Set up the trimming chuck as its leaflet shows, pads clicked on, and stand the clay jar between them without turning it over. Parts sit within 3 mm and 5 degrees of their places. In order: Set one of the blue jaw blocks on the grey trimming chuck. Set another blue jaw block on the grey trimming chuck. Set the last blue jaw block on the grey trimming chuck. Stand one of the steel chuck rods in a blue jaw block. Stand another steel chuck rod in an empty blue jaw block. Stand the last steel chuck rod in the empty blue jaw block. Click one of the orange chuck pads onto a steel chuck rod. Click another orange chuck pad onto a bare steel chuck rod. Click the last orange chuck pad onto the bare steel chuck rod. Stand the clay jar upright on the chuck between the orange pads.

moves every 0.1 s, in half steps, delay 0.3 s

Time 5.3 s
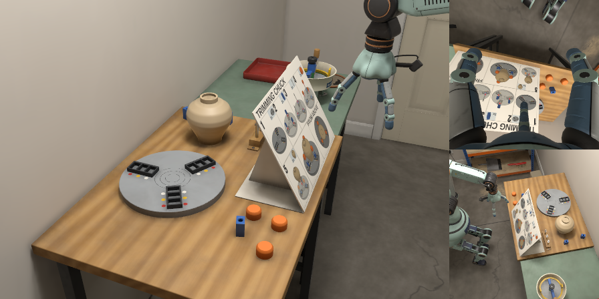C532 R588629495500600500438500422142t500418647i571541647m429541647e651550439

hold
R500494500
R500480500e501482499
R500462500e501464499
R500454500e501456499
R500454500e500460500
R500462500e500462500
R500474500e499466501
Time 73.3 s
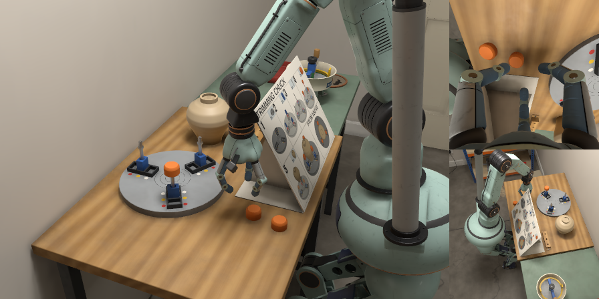C532 R516674476507600502432503573055t500464646i531518646m469518646e563544491

hold
hold
R500518500
R501534502
R501540502
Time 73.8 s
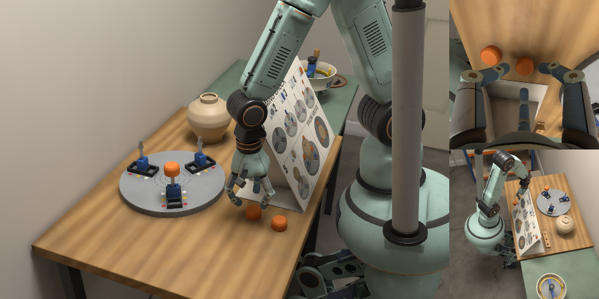C532 R519681475508600502432504573055t500464646i531518646m469518646e559546489

R503536501
R503526501
R503518501498500501500t500506500i496497500m504497500
R503512501t500512500i490494500m509494500
Rt500512500m509494500
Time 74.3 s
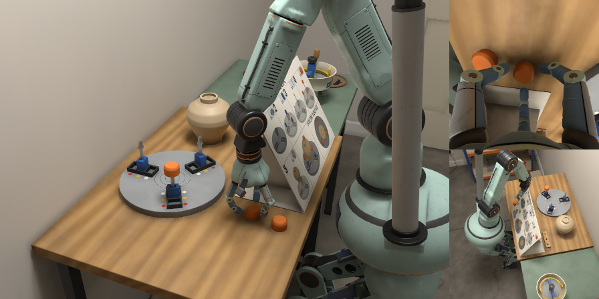C532 R519689475509600502432504573055t500464646i531518646m469518646e552550488

R500502500t500510500i490494500m510495500
Rt500502500i496498500m501500500
Rt500508497i490495496m510495496
Rt500524487i472484482m529483482
Rt500537476i458476464m543475464
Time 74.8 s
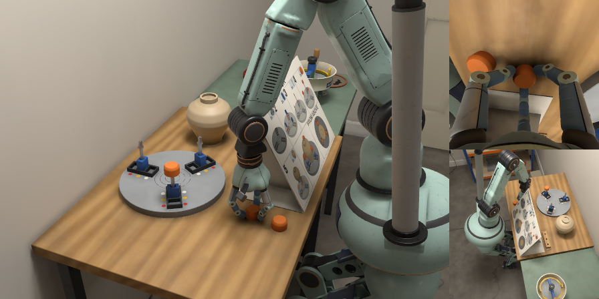C532 R520691475508600501432505573036t500475647i523513647m476513647e550551488

Rt500539473i456474458m545474459
Rt500537474
Rm543474460
Rt500536475i456475459m543473460
hold
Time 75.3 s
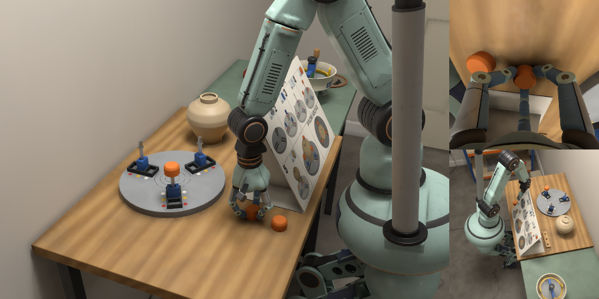C532 R520692475508600501432505573032t500478645i521512646m479513646e550551488

R500496500
R496480502
R487460504
R464444513
R439436520
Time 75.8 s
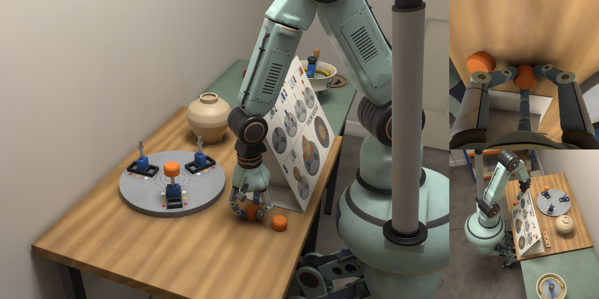C532 R520691475508600501432505573031t500479645i521513646m479514645e550551488

R424440526
R415444530
R415450536
R417450544
R429448556
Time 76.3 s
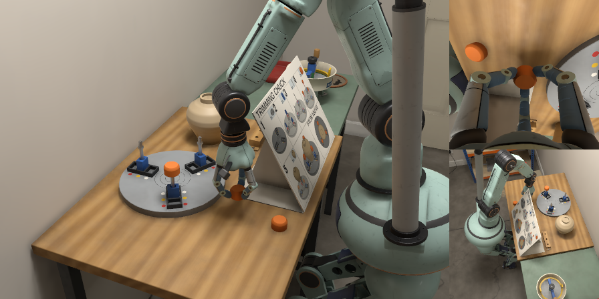C532 R508677479508600501432505573031t500479645i521513646m479514645e556548491

R442446568
R459448577
R473450586t500535476i456475458m542472459
R485454594
R494462594
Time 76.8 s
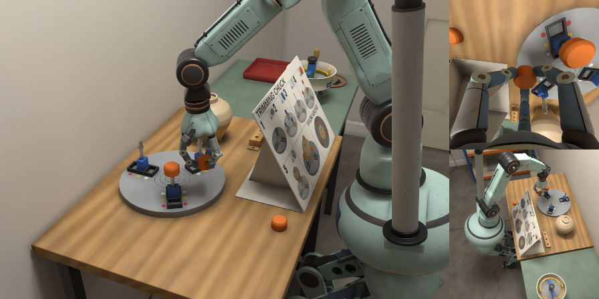C532 R488662493509600501432505573031t500479645i521513646m479514645e553550495

R498484588
R499506576
R497528550
R500538522
R501526506
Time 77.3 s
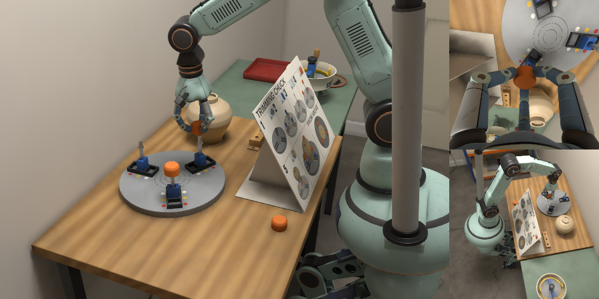C532 R484652517508600501432505573031t500478645i520513645m478513645e554550501

R500508500
hold
hold
R501506497
R500514496
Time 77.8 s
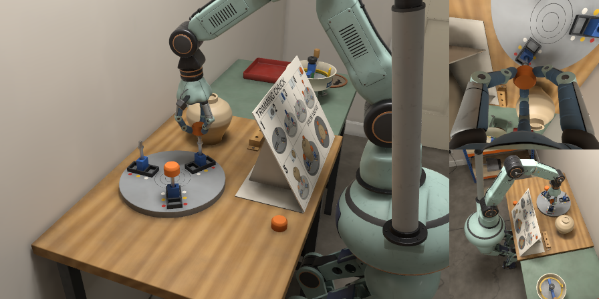C532 R484658525508600501432505573031t500478645i520513645m478513645e550552504

R500518496
R501520497
R500524500
R500528500
R500528500
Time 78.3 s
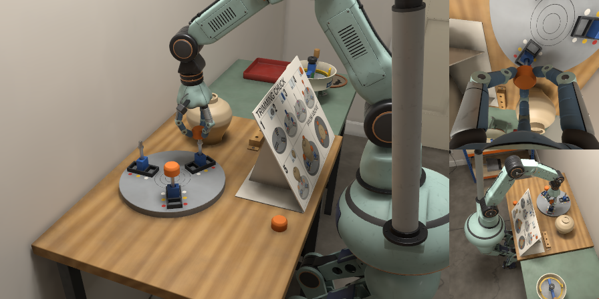C532 R484661524509600501432505573031t500478645i520513645m478513645e550553504

R500528500
R502528499
R502534499t500537475i458475462m544476462
R501534502
hold
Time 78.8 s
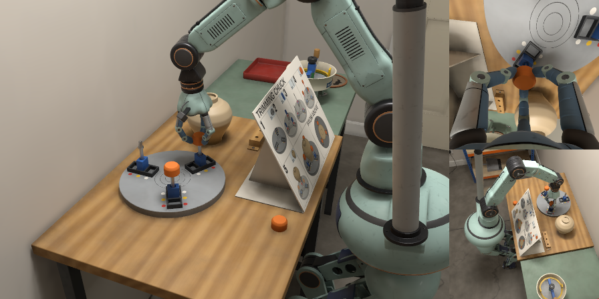C532 R484666524508600502432504573031t500477645i520512644m478512644e547555505

hold
R502532499
R502530499
R502522499
R503516501
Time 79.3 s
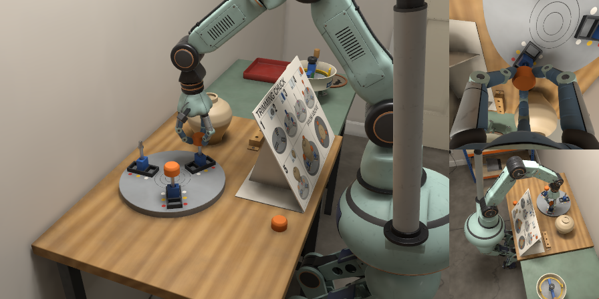C532 R484667524508600502432504573031t500477645i520512644m478512644e547555505

R501510502
R500506500t500530483i465480475m536480475
R502504499t500511495i486492494m514492494
R502504499t500499500i500501500m499500500
R502504499t500497500i502501500m498501500
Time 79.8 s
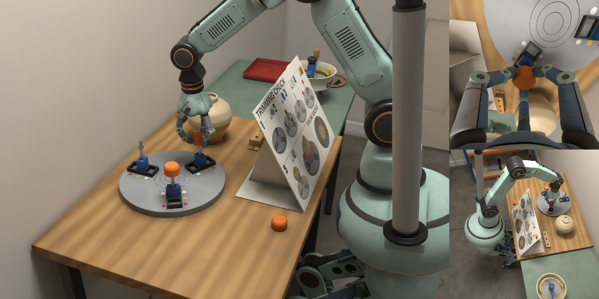C532 R484666524508600502432504573031t500477645i520512644m478512644e547555505

R500502500t500495500i503502500m497501500
R500502500t500491501i507504501m493504501
Rt500490501i509505501m492505501
Rt500493501i507504501m495504501
Ri503502501m498502501
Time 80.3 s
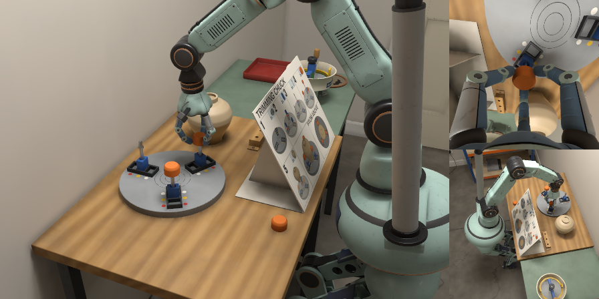C532 R484666524508600502432505573039t500473645i523514645m475514645e547555504

hold
R500496500
R500480500
R500462496500498500500
R506454475500494500500
R511458453500490500500
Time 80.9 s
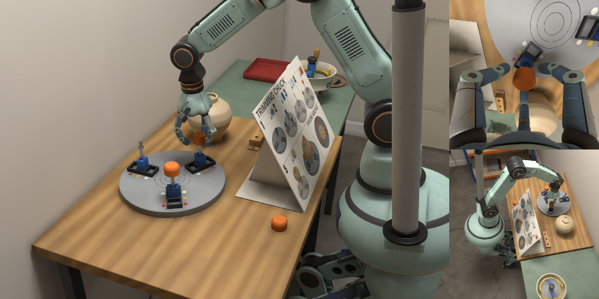C532 R484666524508600501432505573055t500465646i530518647m469518646e547554505

R516478426497486499500
R521498406497484499500
R523512400497482499500
R528518400497480499500
R536522405496480500500
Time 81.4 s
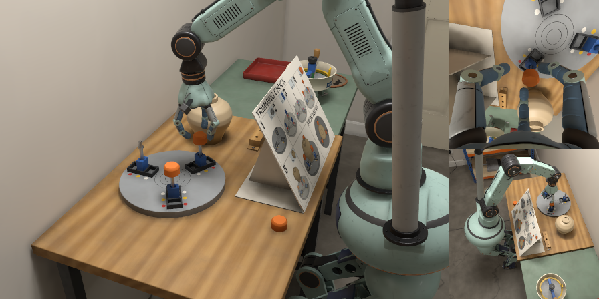C532 R486657514508600502427505568055t500465646i530518647m469518646e554550500

R547524409496478500500
R560524416496478500500
R569524427496478500500
R580524440495478498500
R589524449495478498500
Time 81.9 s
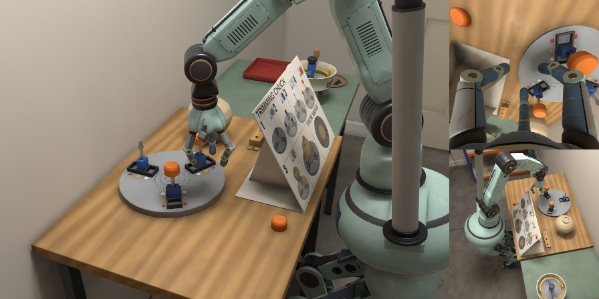C532 R495662488508600501415506553055t500465646i530518647m469518646e558547493

R593524458496480500500
R594528464497480499500
R587538469497482499500
R577546472497484499500
R552546479497486499500
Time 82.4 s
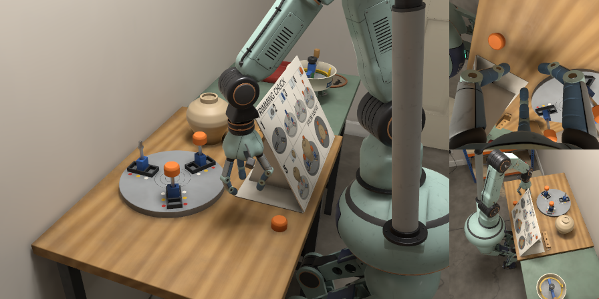C532 R517668471508600500406507534055t500465646i530518647m469518646e568543491

R528542489497488499500
R512526497
R502508499497498499500
R500500500
hold
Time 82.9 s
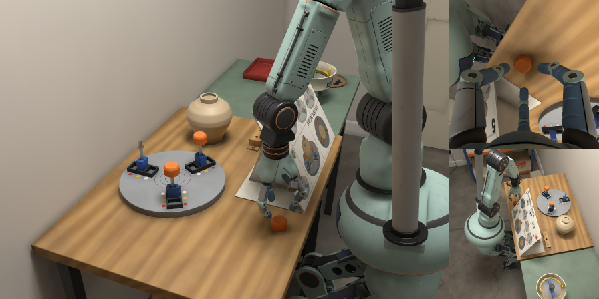C532 R534680465508600500402508520055t500465646i530518647m469518646e567543488

R500504500
R501518502
R503532501
R503540501
R503538501
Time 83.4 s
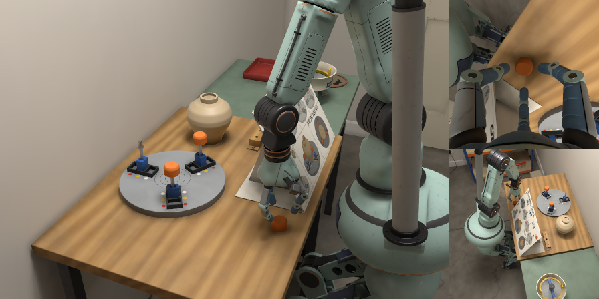C532 R534681465508600499402508519055t500465646i530518647m469518646e565543488

R504530503
R503518501t500505500i495497500m505497500
R502510499t500511500i490494500m510494500
R502506499t500511500i490494500m510494500
Rt500511500i491494500m510494500
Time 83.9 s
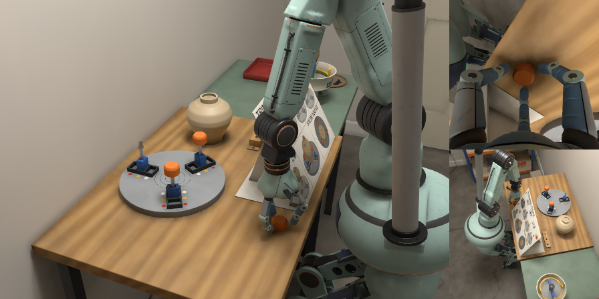C532 R535690465509600499402509519055t500465646i530518647m469518646e556548485

Rt500509497i488493495m512493495
Rt500523488i470483480m530483481
Rt500536476i457475461m543475462
Rt500537474i456474458m544475458
Rt500536475i457474459
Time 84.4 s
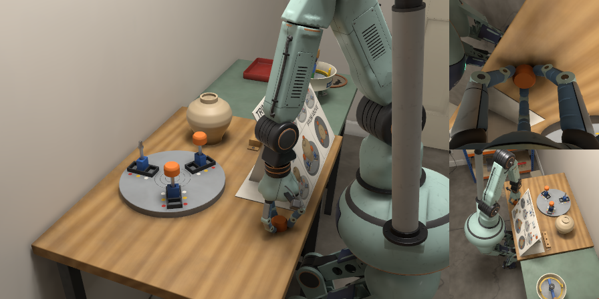C532 R535692465508600499402508519035t500475647i522513647m478513647e555548484

Rt500535476
Rt500534477
hold
hold
R498478501
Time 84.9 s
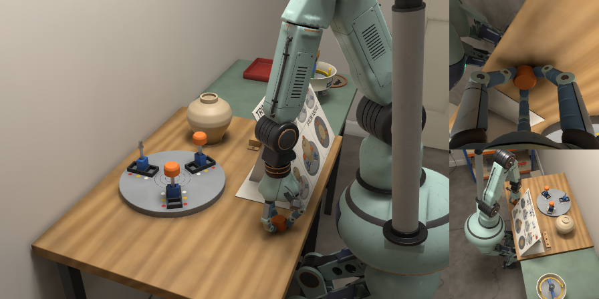C532 R535692465508600499402508519031t500478645i520513646m478512646e555548484

R496452502
R489424505
R477406509
R458404514
R439416520501500497500
R420432527
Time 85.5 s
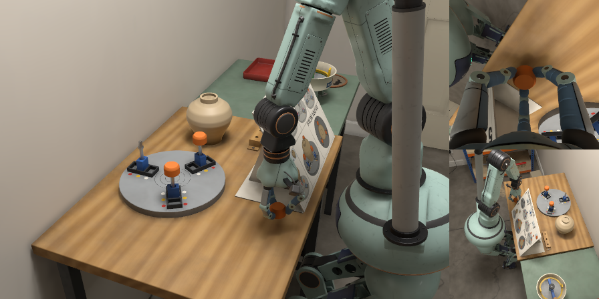C532 R534679466508600498402508519031t500478645i520513646m478512646e565544488

R407450533
R400468537
R398480538
R396486541i458473460m545476458
R399488544
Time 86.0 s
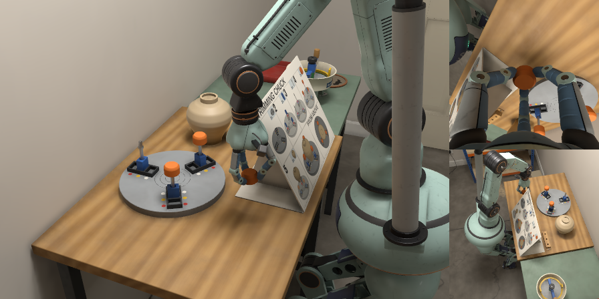C532 R514660473509600498402509519031t500478645i520513646m478512646e572541492

R403488548
R403488553
R405488557
R407488560
R413488564
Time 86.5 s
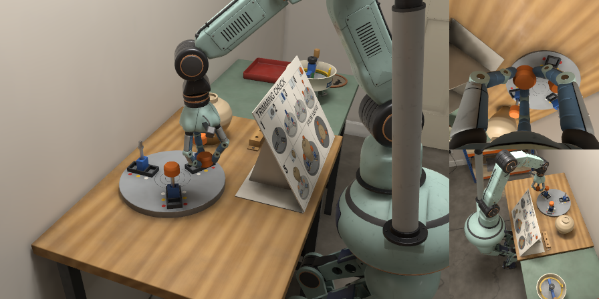C532 R487656485510600498402510519031t500478645i520513646m479513646e556548492

R413488568
R414490570
R415494572
R418504570
R423516566
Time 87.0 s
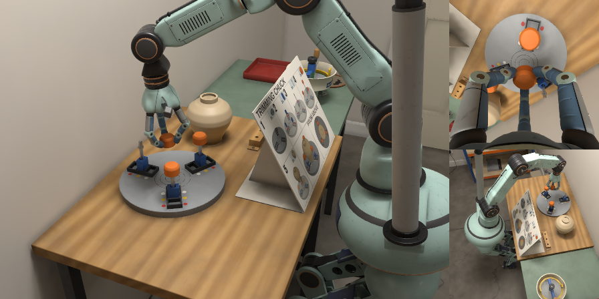C532 R463653502510600498402510519031t500478645i520513646m479513646e539559497

R446528548
R470534525
R487522511
hold
hold
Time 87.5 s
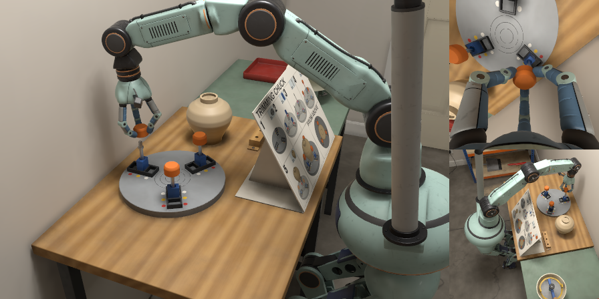C532 R444657519510599498402510519031t500478645i520513646m479513646e523578504

hold
hold
R500506496503500507500
R500512496503500512500
R503516496502500508500t500534478i457474459
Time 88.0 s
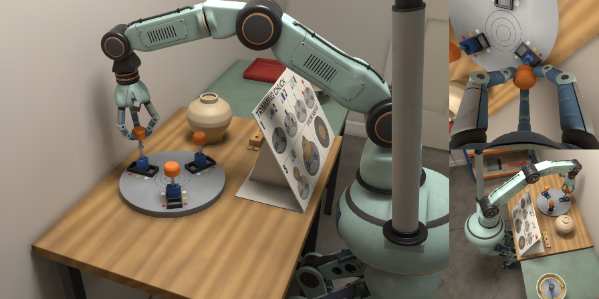C532 R443658519509600499402509519031t500478645i520513646m479513646e521581505

R502520499
R500526500
R498528501
R500528500
R500526500
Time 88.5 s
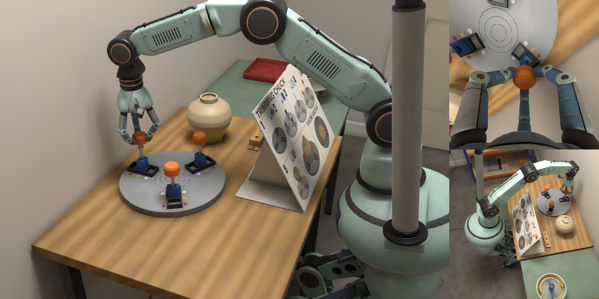C532 R444663519504600501402504519031t500478645i520513646m479513646e524577504

R502530499
R500536500t500535477i457474460m543474461
R500536500
hold
hold
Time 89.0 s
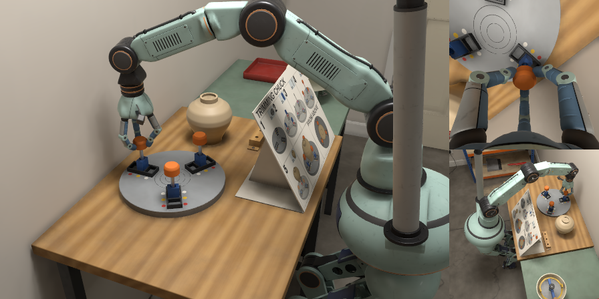C532 R443666519503600501402503519031t500477644i520512645m479513645e523579504

R500524500
R500516500
R500510500
R502506499t500528484i465479474m536480474
R502504499t500510496i486492494m514492494
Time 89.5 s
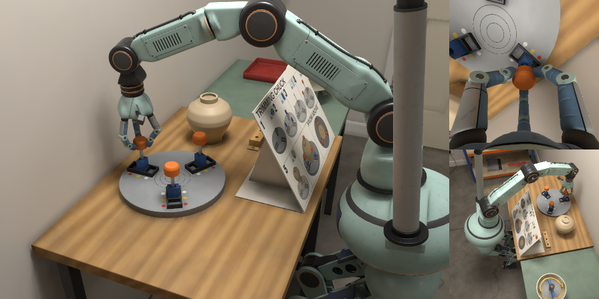C532 R443666519503600501402503519031t500477644i520512645m479512645e523579504

R499504498t500499500i501500500m500500501
R499502498t500497500i502501500m498501500
Rt500496500i504502500m497502500
Rt500491501i509505501m493505500
Rt500490501i510505500m492506500
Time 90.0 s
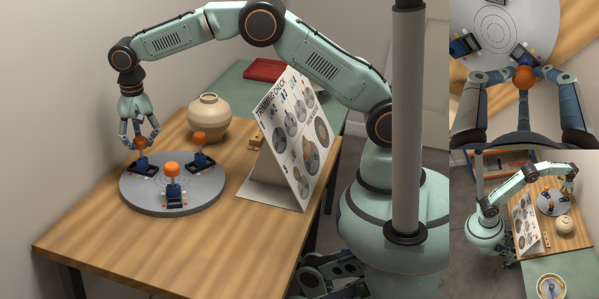C532 R443666519503600501402503519035t500475645i521513646m477512646e523579504

Rt500494502i507503501m494504501
Rt500498501m498502501
R501496502t500493501i506503501m494504501
R501478502t500491500i507504500m493504500
R504456505
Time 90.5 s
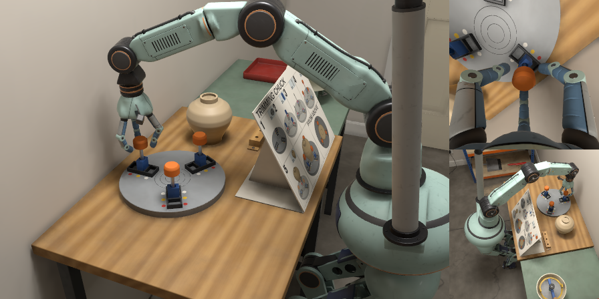C532 R443666519504600501402504519055t500464646i531518646m469518646e523579504

R521442525
R539440550
R557448568501500502500
R563458576
R568466581500500500500
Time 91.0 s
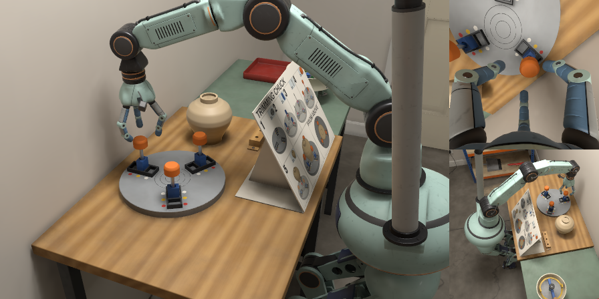C532 R446656522503600501402503519072t500456647i538522646m462522647e525575505

R569472584500500500500
R570476586
R570478586500500500500
R569482584
R572484585501500502500
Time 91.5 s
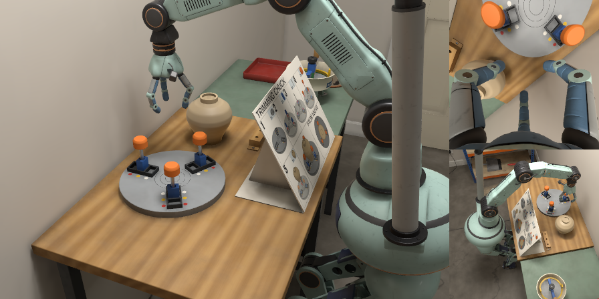C532 R464646544502600501402502519072t500456647i538522646m462522647e539562511

R569492584
R567502579500500500500
R549518561
R529528537500500500500
R514522515
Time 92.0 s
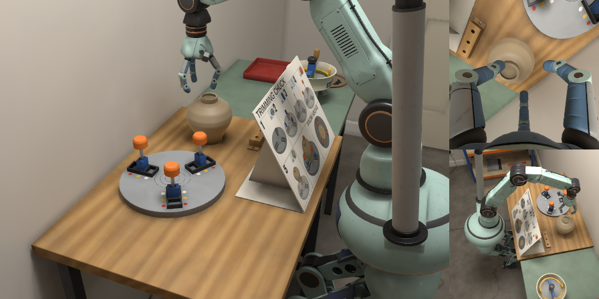C532 R484643566500600500402500519072t500456647i538522646m462522647e550556517

hold
hold
hold
R497516499
R497534499
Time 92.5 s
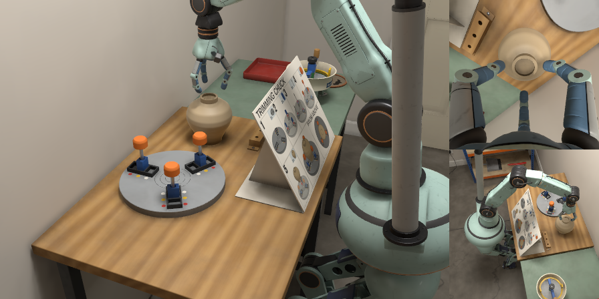C532 R490647573500600500402500519072t500456647i538522646m462522647e552556521

R497540499
R500534500
R500526500
R500518500t500506500i495497500m505497500
R500510500t500512500i490494500m511494500
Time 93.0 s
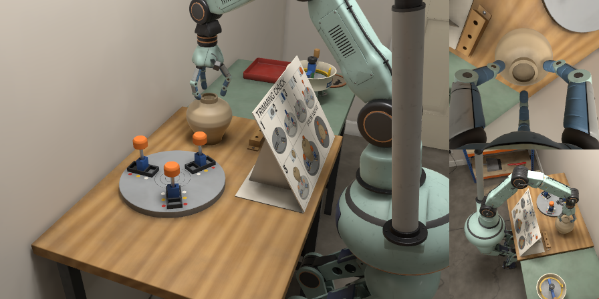C532 R489654573500600500402500519072t500456647i538522646m462522647e551558522

R500506500t500512500i490494500
Rt500512500i490494500m511494500
Rt500503500i490494500m501499500
Rt500507498i493496498m509495497
Rt500519492i478487489m524485488
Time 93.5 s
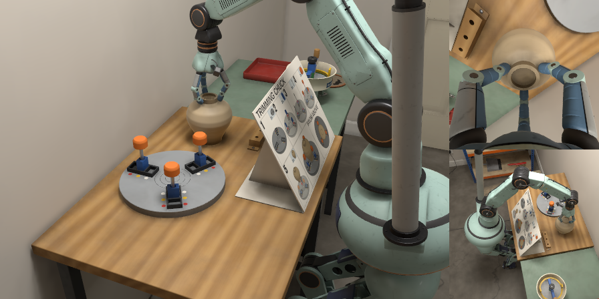C532 R489657573500600500402500519053t500466647i530517647m470518647e549559523

Rt500531485i466480478m537478477
Rt500533484i463479476m539477475
Ri464479476
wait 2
R499482498500498500500
R493466495500496500500
R477448484501492502500
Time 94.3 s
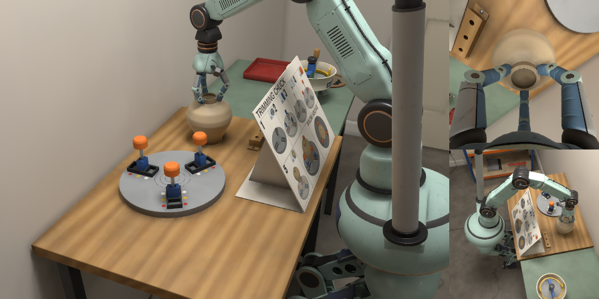C532 R489657573500600500402500519048t500468646i527516646m471517646e549559523

R461438470501488502500
R446440457500484500500
R438452450500482500500
R432460446500480500500
R433464443500480500500
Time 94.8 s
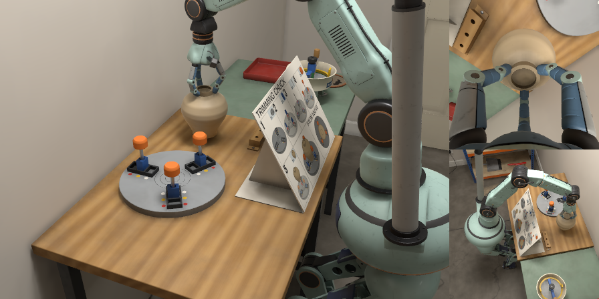C532 R484648570500600500401500513049t500468646i527516646m471517646e550558520

R439464438498480501500
R449464431498478501500
R461462423500476500500
R474462417500476500500
R487462413499478503500
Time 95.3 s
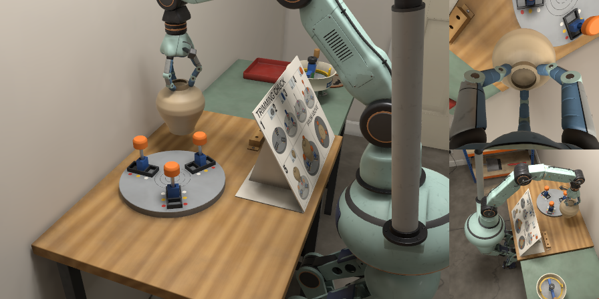C532 R467638555500600500400500495049t500468646i527516646m471517646e543561516

R500464411499478503500
R511468413500478500500
R516476413499478498500
R518492416500478500500i465478477m538476476
R516514426498480501500
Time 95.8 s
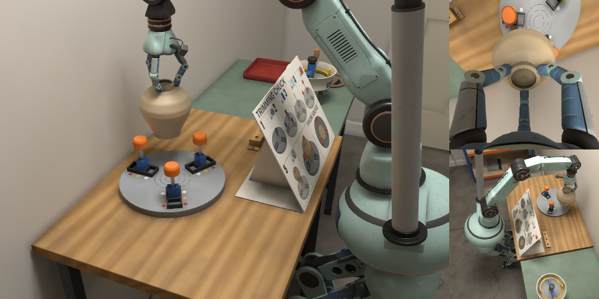C532 R461629533499600500404500474048t500468646i527516646m471517646e543558507

R513538445497482499500
R510554464499484498500
R505552482500486500500
R503540492500488500500
R502518499
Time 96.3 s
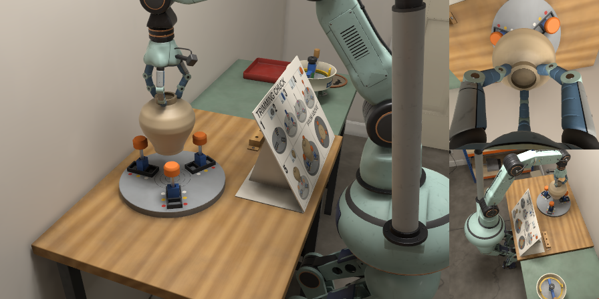C532 R465631512500600500411500455048t500468646i527516646m471517646e549553500

R500502500
R500496500
hold
R500498500
R501508502
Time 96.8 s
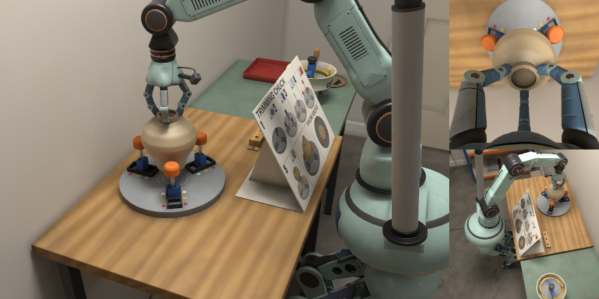C532 R465640510500600500414500448048t500468646i527516646m471517646e547553499

R502520504
R503526501
R502526499i465478476m537475476
R500524500
R500522500
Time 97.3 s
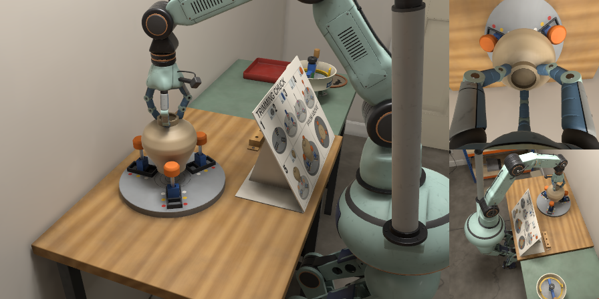C532 R465643510500600500414500448048t500468646i527516646m471517646e547554499

R500518500
R502516499
R502510499
R500506500
hold
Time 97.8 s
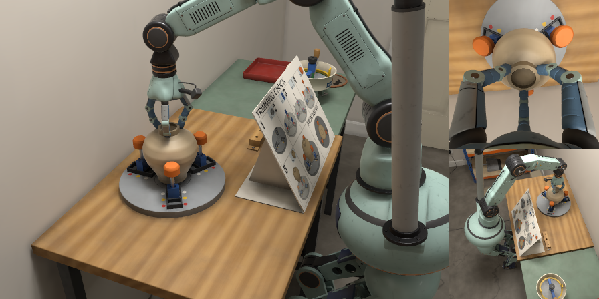C532 R465650510500600500414500448048t500468646i527516646m471517646e545555500

hold
hold
R503502501t500525490i473482485m530481485
Rt500509498i490493497m511493497
Rt500499500i501500500m499500500
Rt500497500i502501500m497501500
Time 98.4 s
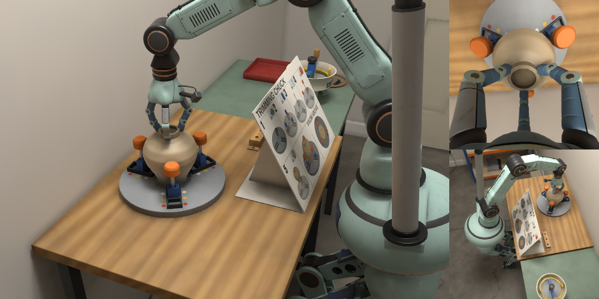C532 R465652510500600500414500448048t500468646i527516646m471517646e544556500

Rt500495500i503502500m496502500
Rt500488500i510505500m490505500
Rt500490500i511505500
Rt500494500i509504500m495503500
Ri503501500
